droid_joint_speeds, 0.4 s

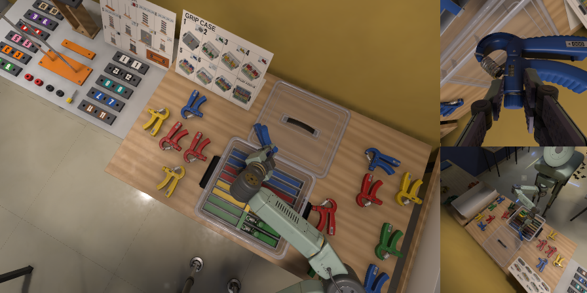R joints 41 109 -79 116 -115 89 -59, 790 112 237, 71 -13 -69, 53 75 40, 22. Torso joints 606. Base. Camera 534 179 1090, 22 12 -97, 47 -88 0

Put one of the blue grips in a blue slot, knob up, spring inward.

[-0.01, 0.00, 0.02, 0.16, 0.07, -0.10, -1.11, 0.90, -0.002, 0.000, 0.000, 0.000]
